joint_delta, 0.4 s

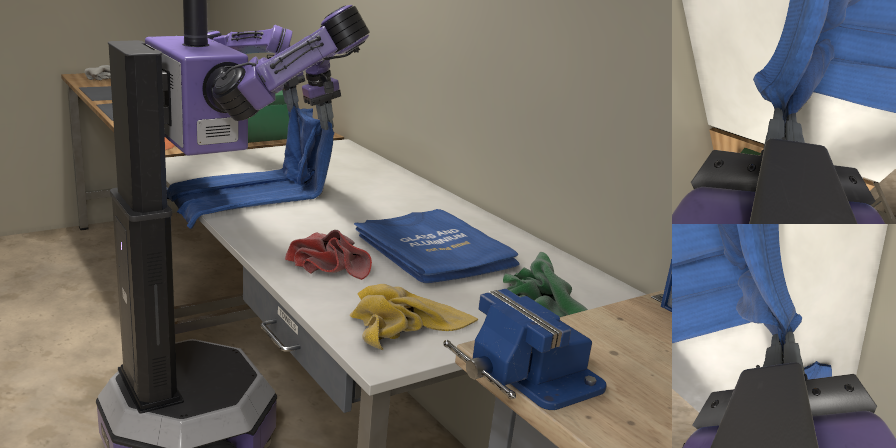R joints 131 30 63 123 -53 -80 17, 411 -61 1013, 23 0 -97, 97 0 23, 7. L joints 87 56 105 133 -57 -119 25, 409 158 1013, 24 1 -97, -97 1 -24, 6. Torso joints 743. Base. Camera -596 -1902 1546, 46 81 -37, 88 -48 5

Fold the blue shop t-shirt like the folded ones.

R508502502512501500509501 L505505501512505498509501 B478500500
